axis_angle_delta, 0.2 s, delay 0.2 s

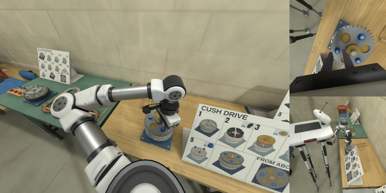R 495 -84 1006, 0 1 -100, 93 37 1, 30. Base. Camera 253 1 1416, 73 1 -68, 1 -100 0

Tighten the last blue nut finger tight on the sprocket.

position: 5.8 3.5 6.7; rotation: -0.03 -0.63 0.77 16.4; gripper: 4.4
base: 0.0 0.0 0.0
